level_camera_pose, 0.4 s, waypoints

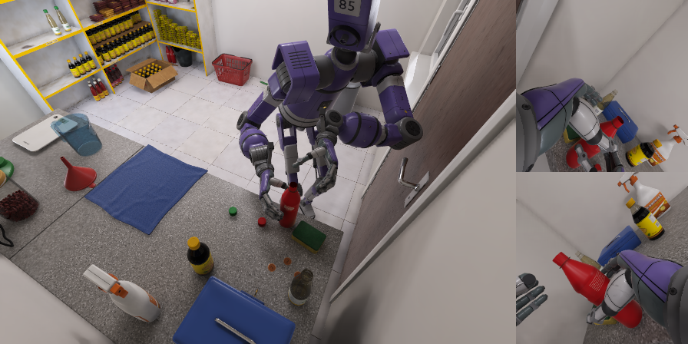R 99 658 427, 78 13 -61, -61 -2 -79, 84, tips 15 -2 124, 21 96 126, 4 96 126, -13 96 122. L 149 557 459, -78 26 -57, -59 0 81, 86, tips 15 4 124, 21 -97 125, 4 -97 125, -13 -98 121. Camera 1632, 0 76 65, 100 0 0
R525665357578513439439498421084t500500500i500500500m500500500r500500500 L537639365422526443441500581086t500500500i500500500m500500500r500500500

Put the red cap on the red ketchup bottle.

R512657361578513439439498421084 Lt500501500r500501500
